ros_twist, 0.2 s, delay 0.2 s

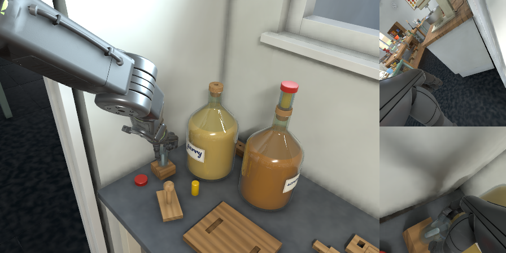R 553 -287 82, -1 0 -100, 99 -14 -1, 38, tips 12 14 104, 20 65 105, 5 64 105, -8 33 56, -18 33 50. L 368 181 359, 0 0 -100, -100 0 0, 81, tips 13 10 103, 18 -89 104, 3 -90 105, -11 -90 102, -24 -88 86. Base. Camera -149 -579 714, 79 23 -57, 30 -95 3

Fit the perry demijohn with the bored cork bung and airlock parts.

right_twist: {linear: {x: 0.000, y: 0.000, z: 0.000}, angular: {x: 0.00, y: 0.00, z: 0.00}}
right_gripper: {position: 0.026}
right_thumb: {thumb_x: 0.000, thumb_y: 0.010, thumb_z: 0.000}
right_index: {index_x: 0.000, index_y: -0.014, index_z: 0.000}
right_middle: {middle_x: 0.000, middle_y: -0.015, middle_z: 0.000}
right_ring: {ring_x: 0.000, ring_y: 0.000, ring_z: 0.000}
right_little: {little_x: 0.000, little_y: 0.000, little_z: 0.000}
left_twist: {linear: {x: 0.000, y: 0.000, z: 0.000}, angular: {x: 0.00, y: 0.00, z: 0.00}}
left_gripper: {position: 0.081}
left_thumb: {thumb_x: 0.000, thumb_y: 0.000, thumb_z: 0.000}
left_index: {index_x: 0.000, index_y: 0.000, index_z: 0.000}
left_middle: {middle_x: 0.000, middle_y: 0.000, middle_z: 0.000}
left_ring: {ring_x: 0.000, ring_y: 0.000, ring_z: 0.000}
left_little: {little_x: 0.000, little_y: 0.000, little_z: 0.000}
cmd_vel: {linear: {x: 0.000, y: 0.000}, angular: {z: 0.00}}
